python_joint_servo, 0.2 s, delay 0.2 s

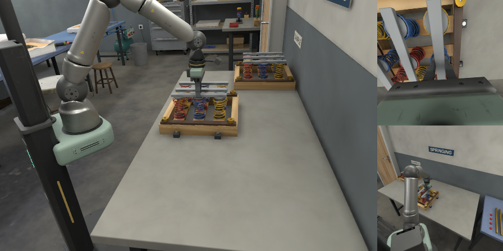R joints 23 26 -6 103 3 52 19, 486 -234 166, 0 1 -100, -76 -65 0, 23. Torso joints 489. Base. Camera -252 -1086 628, 54 69 -48, 76 -64 -6
arm.servo_j([0.403, 0.454, -0.102, 1.793, 0.061, 0.904, 0.333])
arm.gripper.move(0.023)
torso.move(0.489)
base.move(0.000, 0.000, 0.000)

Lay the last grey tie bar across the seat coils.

arm.servo_j([0.403, 0.465, -0.102, 1.803, 0.063, 0.883, 0.332])
arm.gripper.move(0.000)
